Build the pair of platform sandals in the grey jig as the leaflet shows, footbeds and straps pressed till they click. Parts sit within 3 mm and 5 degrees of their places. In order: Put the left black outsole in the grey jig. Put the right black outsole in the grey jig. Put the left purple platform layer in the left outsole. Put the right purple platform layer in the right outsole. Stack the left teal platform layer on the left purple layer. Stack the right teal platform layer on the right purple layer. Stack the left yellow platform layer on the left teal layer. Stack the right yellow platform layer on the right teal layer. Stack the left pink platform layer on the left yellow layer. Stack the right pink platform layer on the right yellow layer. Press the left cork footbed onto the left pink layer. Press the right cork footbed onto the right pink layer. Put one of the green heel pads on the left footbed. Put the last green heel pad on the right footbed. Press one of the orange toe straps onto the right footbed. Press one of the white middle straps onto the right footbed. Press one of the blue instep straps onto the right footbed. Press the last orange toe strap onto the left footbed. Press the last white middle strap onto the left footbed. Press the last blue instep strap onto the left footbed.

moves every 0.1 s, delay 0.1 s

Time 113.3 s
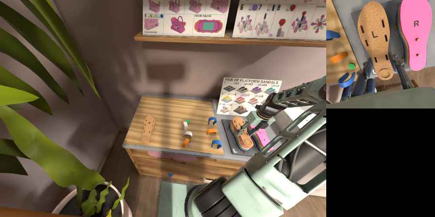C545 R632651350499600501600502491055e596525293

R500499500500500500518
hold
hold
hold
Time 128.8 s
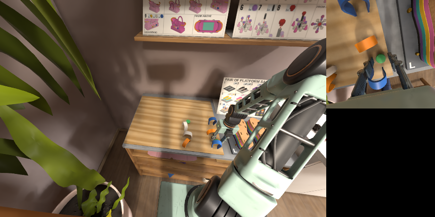C545 R593666346500600500599500488052e581520303

R500500500500500500460
R500500500500500500462
hold
hold
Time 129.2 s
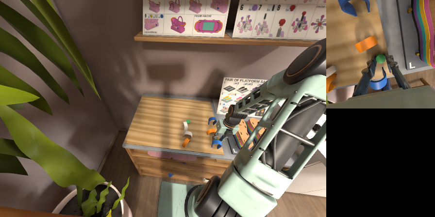C545 R593666346500600500599500489032e581520303

R500498500
R502491500
R506483499
R515474496
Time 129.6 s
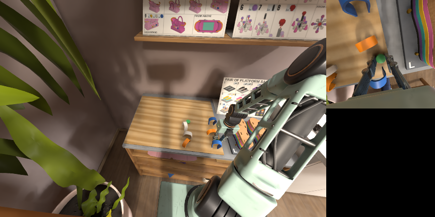C545 R593664346500600500599500489031e581519302

R525469493
R534467491
R538469491
R540472490500500501500
